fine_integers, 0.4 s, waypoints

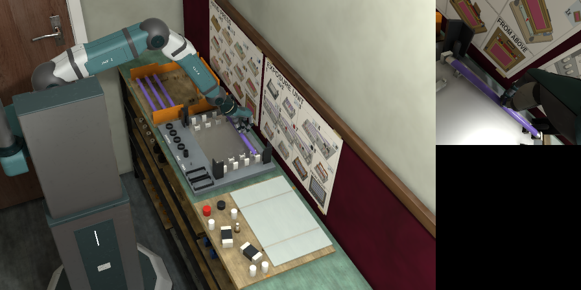R 34 -643 885, -4 1 -100, 0 -100 -1, 0, tips 15 42 125, 21 51 126, 4 53 125. Base. Camera -1316 66 2225, 67 -30 -68, -41 -91 0
3434,-64294,88518,-31331,63,648,0,1458,4178,12470,2131,5124,12594,394,5307,12467,0,0,0

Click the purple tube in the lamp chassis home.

3505,-64164,86902,-31299,67,657,0,1562,4973,12172,2030,4429,12296,393,5253,12419,0,0,0
